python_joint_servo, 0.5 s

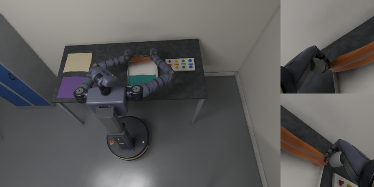R joints 78 62 -93 93 41 -39 57, 654 -351 126, 24 0 -97, 97 -1 24, 0, tips 15 41 123, 17 54 123, 6 45 63, -11 43 56, -22 42 51. L joints 75 -7 -88 63 23 -78 85, 659 -113 126, 24 3 -97, -96 -12 -25, 0, tips 15 -38 125, 17 -52 126, 7 -45 63, -10 -43 56, -22 -42 50. Torso joints 750. Base. Camera -626 -380 1734, 46 9 -88, 1 -100 -9
right.servo_j([1.360, 1.081, -1.623, 1.624, 0.720, -0.673, 0.998])
right.gripper.move(0.000)
right.move_thumb(0.015, 0.041, 0.123)
right.move_index(0.017, 0.054, 0.123)
right.move_middle(0.006, 0.045, 0.063)
right.move_ring(-0.011, 0.043, 0.056)
right.move_little(-0.022, 0.042, 0.051)
left.servo_j([1.301, -0.117, -1.536, 1.099, 0.410, -1.356, 1.479])
left.gripper.move(0.000)
left.move_thumb(0.015, -0.038, 0.125)
left.move_index(0.017, -0.052, 0.126)
left.move_middle(0.007, -0.045, 0.063)
left.move_ring(-0.010, -0.043, 0.056)
left.move_little(-0.022, -0.042, 0.050)
torso.move(0.750)
base.move(0.000, 0.000, 0.000)

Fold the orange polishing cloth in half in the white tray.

right.servo_j([1.272, 1.156, -1.615, 1.745, 0.570, -0.672, 1.128])
right.move_thumb(0.017, 0.057, 0.116)
right.move_index(0.019, 0.039, 0.117)
right.move_little(-0.021, 0.041, 0.051)
left.servo_j([1.257, -0.098, -1.595, 1.219, 0.379, -1.453, 1.597])
left.move_thumb(0.017, -0.056, 0.118)
left.move_index(0.019, -0.036, 0.120)
left.move_ring(-0.011, -0.043, 0.055)
